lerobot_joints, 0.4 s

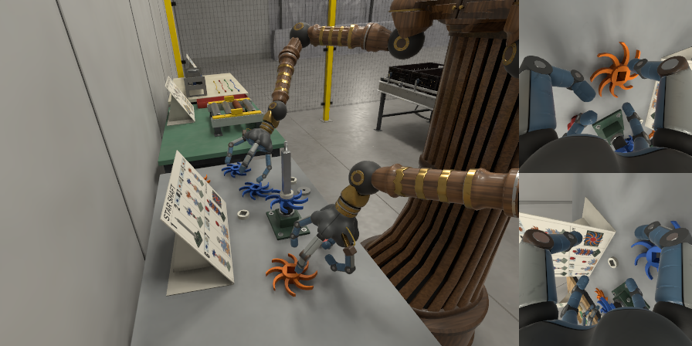R joints 51 97 -129 111 13 -24 -44, 766 -208 137, 64 36 -68, -77 39 -51, 127, tips 0 -68 179, 80 0 179, 0 79 179, -67 0 179. L joints 65 78 -116 119 44 -60 -77, 645 269 67, 41 -8 -91, 77 56 30, 82, tips 0 67 179, 34 0 132, 0 -34 132, -68 0 179. Torso joints 325. Base. Camera 882 818 669, -16 -87 -48, -98 21 -6
{"right_j1.pos": 50.5, "right_j2.pos": 97.5, "right_j3.pos": -128.8, "right_j4.pos": 111.0, "right_j5.pos": 12.5, "right_j6.pos": -23.9, "right_j7.pos": -43.8, "right_grip.pos": 65, "right_thumb_x.pos": 0.0, "right_thumb_y.pos": -67.5, "right_thumb_z.pos": 179.0, "right_index_x.pos": 79.9, "right_index_y.pos": -0.1, "right_index_z.pos": 179.3, "right_middle_x.pos": 0.2, "right_middle_y.pos": 79.4, "right_middle_z.pos": 178.7, "right_ring_x.pos": -66.8, "right_ring_y.pos": 0.5, "right_ring_z.pos": 178.9, "left_j1.pos": 64.7, "left_j2.pos": 77.9, "left_j3.pos": -115.6, "left_j4.pos": 119.3, "left_j5.pos": 44.4, "left_j6.pos": -59.6, "left_j7.pos": -77.3, "left_grip.pos": 42, "left_thumb_x.pos": 0.0, "left_thumb_y.pos": 67.0, "left_thumb_z.pos": 178.7, "left_index_x.pos": 33.9, "left_index_y.pos": -0.3, "left_index_z.pos": 132.3, "left_middle_x.pos": 0.0, "left_middle_y.pos": -34.5, "left_middle_z.pos": 132.0, "left_ring_x.pos": -67.7, "left_ring_y.pos": -0.4, "left_ring_z.pos": 179.2, "t1.pos": 325.1, "forward.pos": 0.0, "left.pos": 0.0, "turn_left.pos": 0.0}

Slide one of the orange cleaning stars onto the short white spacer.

{"right_j1.pos": 50.5, "right_j2.pos": 97.5, "right_j3.pos": -128.7, "right_j4.pos": 111.0, "right_j5.pos": 12.5, "right_j6.pos": -23.9, "right_j7.pos": -43.7, "right_grip.pos": 65, "right_thumb_x.pos": 0.0, "right_thumb_y.pos": -67.5, "right_thumb_z.pos": 179.1, "right_index_x.pos": 79.8, "right_index_y.pos": -0.1, "right_index_z.pos": 179.4, "right_middle_x.pos": 0.2, "right_middle_y.pos": 79.8, "right_middle_z.pos": 178.7, "right_ring_x.pos": -66.5, "right_ring_y.pos": 0.2, "right_ring_z.pos": 178.8, "left_j1.pos": 62.6, "left_j2.pos": 74.4, "left_j3.pos": -117.7, "left_j4.pos": 113.3, "left_j5.pos": 41.7, "left_j6.pos": -56.7, "left_j7.pos": -78.3, "left_grip.pos": 42, "left_thumb_x.pos": 0.0, "left_thumb_y.pos": 67.1, "left_thumb_z.pos": 179.3, "left_index_x.pos": 34.6, "left_index_y.pos": -0.3, "left_index_z.pos": 132.6, "left_middle_x.pos": 0.1, "left_middle_y.pos": -34.6, "left_middle_z.pos": 131.9, "left_ring_x.pos": -67.2, "left_ring_y.pos": -0.4, "left_ring_z.pos": 178.8, "t1.pos": 325.1, "forward.pos": 0.1, "left.pos": -0.1, "turn_left.pos": 0.0}
